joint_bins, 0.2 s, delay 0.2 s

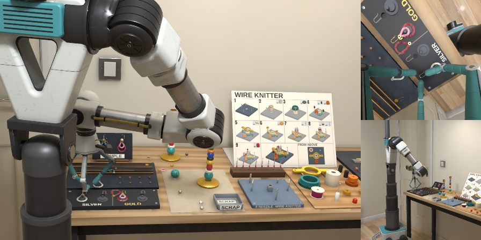R joints 36 29 -90 125 34 -97 -35, 297 -15 19, 2 -3 -100, -61 79 -4, 23, tips 0 -19 166, 15 9 166, -15 8 166. Torso joints 521. Base. Camera -911 -409 720, 94 9 -33, 12 -99 7

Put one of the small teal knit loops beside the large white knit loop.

134 124 141 106 138 131 133 37 128 128 128 128 128 128 128 128 128 128 128 128 128
